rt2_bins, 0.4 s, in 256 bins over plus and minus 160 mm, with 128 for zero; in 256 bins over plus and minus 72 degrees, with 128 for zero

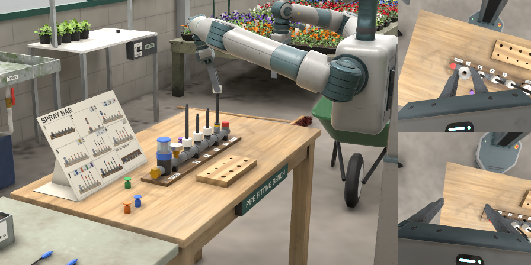R 473 -381 269, 0 0 -100, 0 100 0, 128. L 637 -103 246, -27 -11 -96, -38 93 0, 37. Base. Camera -354 2110 842, 41 -86 -31, -90 -44 0

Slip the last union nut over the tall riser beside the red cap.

0 128 128 128 128 128 128 0 127 128 74 128 128 128 201 128 128 128
